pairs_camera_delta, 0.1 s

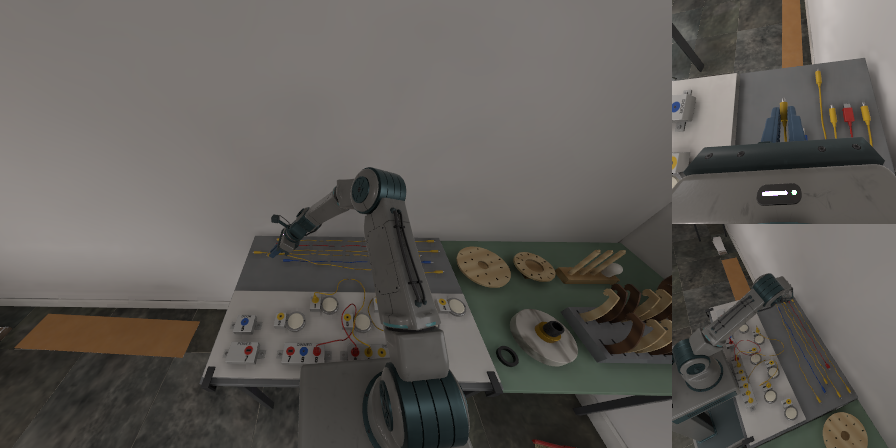R -248 115 884, -68 58 45, -2 -62 78, 10. Base. Camera 785, 0 -72 -69

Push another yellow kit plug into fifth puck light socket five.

position x=+16 y=-17 z=-32 rotation rx=-5.5 ry=+8.5 rz=-0.2 grip=-10 | base forward=+0 left=+0 turn_left=+0.0
